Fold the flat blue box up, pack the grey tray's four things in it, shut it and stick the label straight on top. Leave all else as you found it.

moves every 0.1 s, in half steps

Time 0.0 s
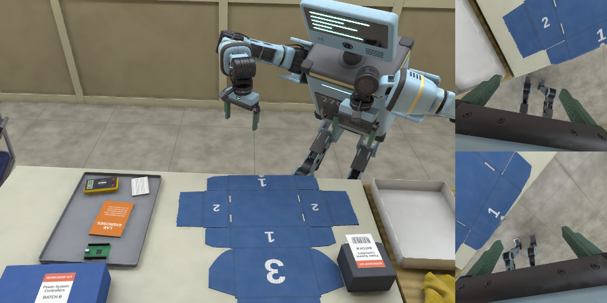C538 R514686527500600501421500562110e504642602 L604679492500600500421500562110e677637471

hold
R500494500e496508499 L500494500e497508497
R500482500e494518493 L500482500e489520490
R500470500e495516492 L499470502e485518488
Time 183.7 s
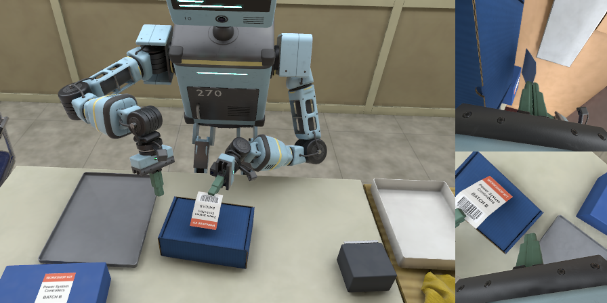C538 R453686435512595470430487430000e385646498 L490696442462507408499400493000e580711520

L500500500
hold
R520508492 L502512501
R557520478 L504532501502500501500
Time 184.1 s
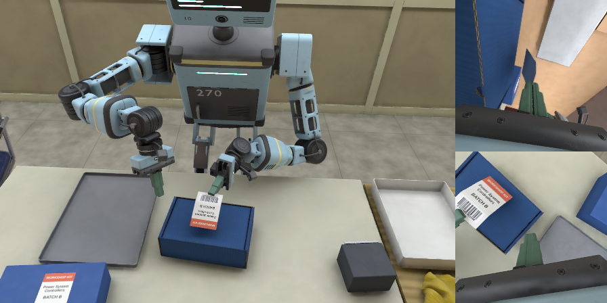C538 R454687435512594470430487430000e386646497 L490697442462507408499400493000e580711520

R584528469 L506546500
R592528465 L508548501502500501500
R592530465 L506538502
R590532465e587508466 L502518501
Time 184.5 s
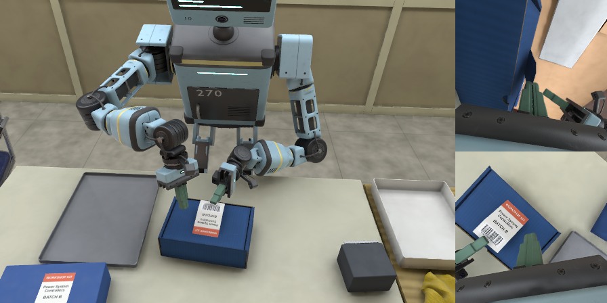C538 R473693427512595470430487430000e403650488 L492706443462508408500400491000e581713525

R577546471e577514475
R558566476e560528488
R533572486e537534497
R513554494
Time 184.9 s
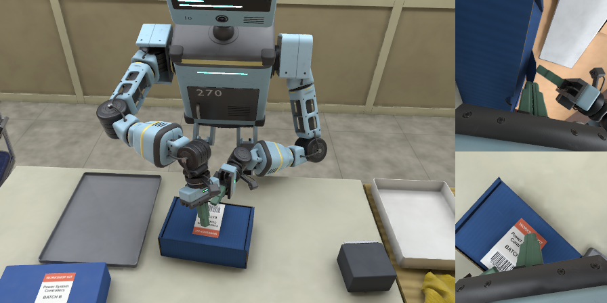C538 R486706422512595470430487430000e417654485 L492707443462508408500400491000e581713525

R503536499
R500522500
R498514499 L500498500500500500512
L499496502
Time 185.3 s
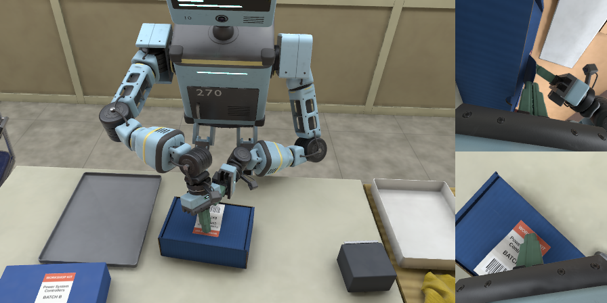C538 R486710422513594469430487430000e418657485 L492706443462508408499400491005e581713525

L499496502
L498498499
L502498505
L508498520
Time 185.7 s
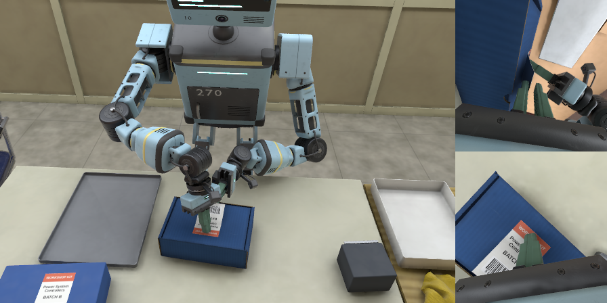C538 R486710422513594469430487430000e418657485 L492706444462508408500400491012e582713525

R498510499502500501500 L514496531
L516492538
R497500501 L532484535501500498532
R497482501 L558472528
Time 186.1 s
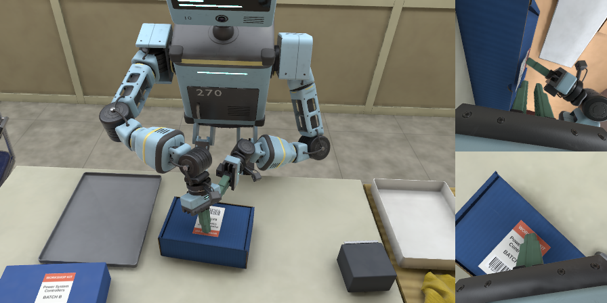C538 R486710422513595470430487430000e418657485 L496704451462509408499400491020e587713530

R503472520 L582468509
R512480555 L594472488e592456500
R511506562 L596478471
R505532534e489514507 L597478468
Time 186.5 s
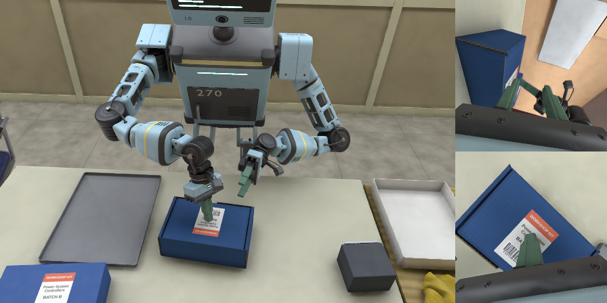C538 R488707431512595470430487430000e414657486 L516698450462509408499400491044e606704530

R500534506e499510504 L597478468
R498520499 L597480468
R499500502 L599480468
R499480502 L599480468
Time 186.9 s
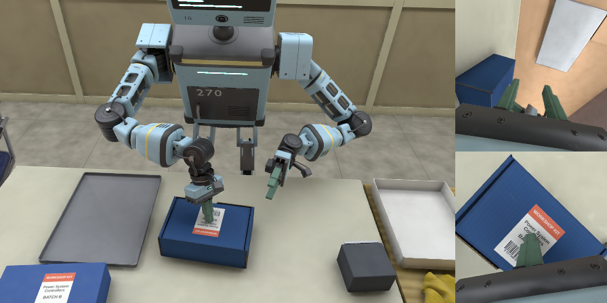C538 R488710432512595470430487430000e414658486 L537693443462509408499400491044e623690533

R503470520 L575484474
R510480555 L536492488
R510508561
R505532534
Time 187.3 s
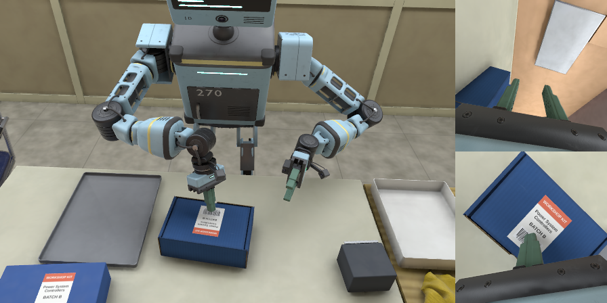C538 R489707441512595470430487430000e411658487 L547690439462509408499400491044e629682536

R502534507
R500518500
hold
hold
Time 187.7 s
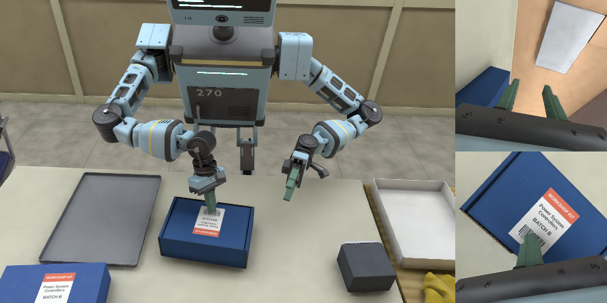C538 R490711442513594470430487430000e411660487 L547690439462508408499400491044e629682536

R493464502502500501540e493476495
R482422504502502501540e483454494
R453410506504504501540e461450503
R425432513508506503540e443462515
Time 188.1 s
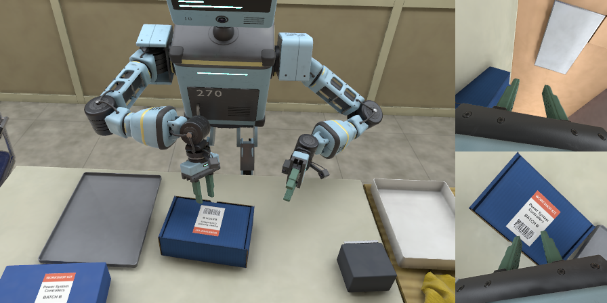C538 R482697443511595472428488431043e407652487 L547690439462508408499400491044e629682536

R409442516508508503540
R406446517508510503539
R404450518508510503500
R411452516508508503500
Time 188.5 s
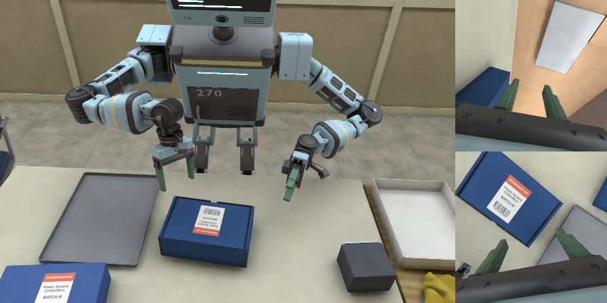C538 R462685447508597476424490436090e392646494 L547690439462509408499400491044e629682536

R445470510506504502500
hold
hold
hold
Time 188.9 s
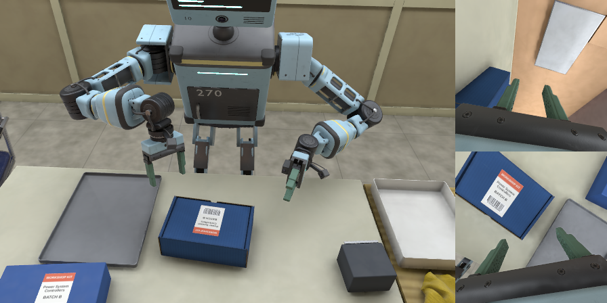C538 R458682448507597478423491436090e388645496 L547690439462509408499400491044e629682536

hold
hold
R500500500
hold
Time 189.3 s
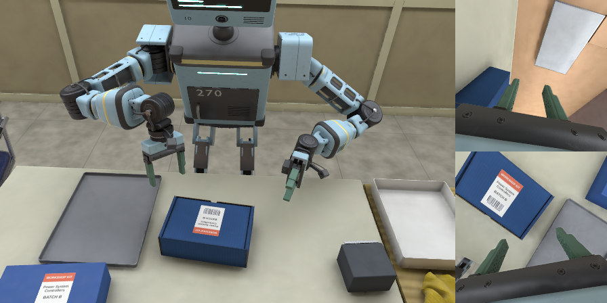C538 R458682448507597478423491436090e388645496 L547690439462509408499400491044e629682536

hold
hold
hold
hold
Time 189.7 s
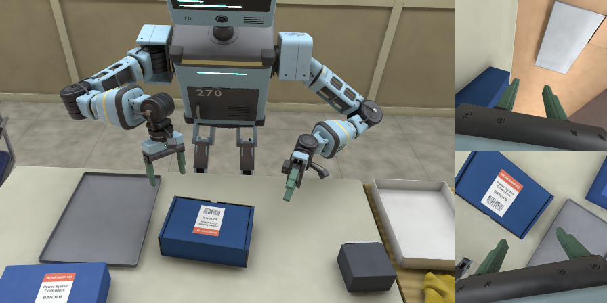C538 R458682448507597478423491436090e388645496 L547690439462509408499400491044e629682536

done
